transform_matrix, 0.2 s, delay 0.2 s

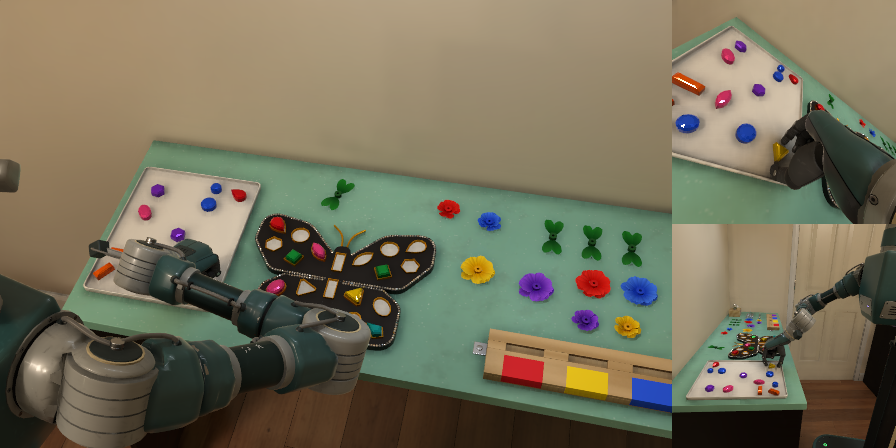R 430 32 800, 3 0 -100, 100 4 3, 21, tips 15 21 124, 15 72 126, 7 43 74, -10 40 66, -21 39 59. Base. Camera -218 -618 1967, 57 31 -76, 44 -90 -4
matrix: -0.038 0.999 0.034 0.430 0.999 0.038 -0.003 0.032 -0.005 0.034 -0.999 0.800; gripper: 0.021; thumb: 0.015 0.021 0.124; index: 0.015 0.072 0.126; middle: 0.007 0.043 0.074; ring: -0.010 0.040 0.066; little: -0.021 0.039 0.059
base: 0.000 0.000 0.000

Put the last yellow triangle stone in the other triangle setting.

matrix: -0.038 0.999 0.036 0.431 0.999 0.038 -0.004 0.032 -0.005 0.036 -0.999 0.799; gripper: 0.012; thumb: 0.015 0.027 0.124; index: 0.015 0.063 0.125; middle: 0.006 0.043 0.074; little: -0.022 0.040 0.059
